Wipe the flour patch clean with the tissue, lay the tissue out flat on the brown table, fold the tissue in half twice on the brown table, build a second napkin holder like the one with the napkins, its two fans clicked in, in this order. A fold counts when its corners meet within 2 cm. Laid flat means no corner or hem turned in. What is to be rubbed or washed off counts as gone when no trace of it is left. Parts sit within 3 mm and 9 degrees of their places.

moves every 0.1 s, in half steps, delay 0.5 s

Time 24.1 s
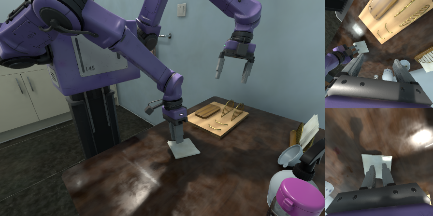C527 R512598374514598484453521586022e449492349 L562549396481596479597515479084e507453440

R480494512480476486500e498498499 L482538462479568506500
R480494512480476486500e500498503 L481540464479568506500
R481496513480476486500e502500504 L478546464479562506500
R483498512482476488500e503506500 L473552460481552510500
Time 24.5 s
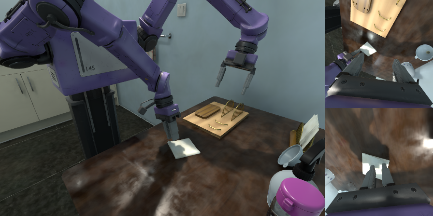C527 R508598376525594475444535575018e448489349 L559556389468592478579512440081e518458441

R484504510483480489500e506514499 L464568452483532517500
R485508509486484489500e505520494 L456580446487514523500
R486516507489486488500e506526492 L449590442488504527500
R486522507492488488500e508532494 L446590446490500528500
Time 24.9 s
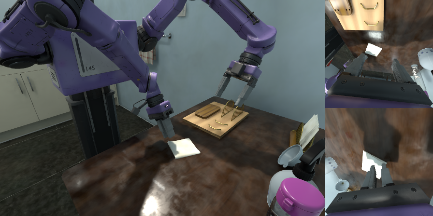C527 R505597378537588469437548561019e448489348 L556563382456588482547505412077e527467439

R489522507495490491500e506534489 L450580454492498525500
R491520505495492493500e505532488 L458566463495498519500
R495512503 L473540476495498512500
L486518489498498506500
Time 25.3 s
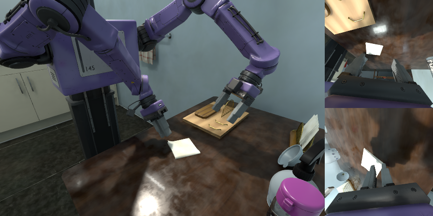C527 R502597380547582466434558549019e448491348 L549575374444581484528500404077e534479434

L497504497
hold
hold
R511504493e497520487
